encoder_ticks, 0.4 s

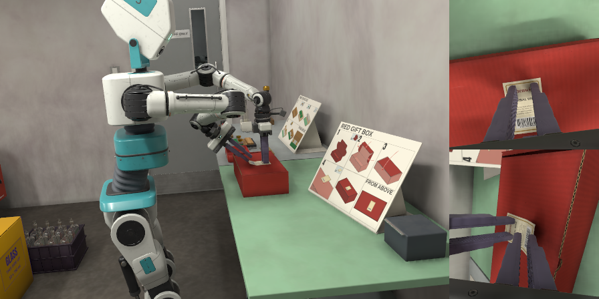R joints 86 -1 -109 107 38 -98 31, 467 35 123, 74 -10 -67, -66 9 -75, 10. L joints 100 4 -120 65 -68 68 47, 542 27 105, 2 0 -100, -13 -99 0, 22. Torso joints 392. Base. Camera 54 -1516 565, 19 95 -24, 97 -21 -6
3024,2033,803,3262,2484,937,2406,10,3189,2094,687,2790,1272,2827,2582,22,392,0,0,2048

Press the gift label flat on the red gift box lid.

3088,2054,828,3402,2557,860,2475,23,3215,2116,677,2865,1246,2788,2634,22,393,0,0,2048
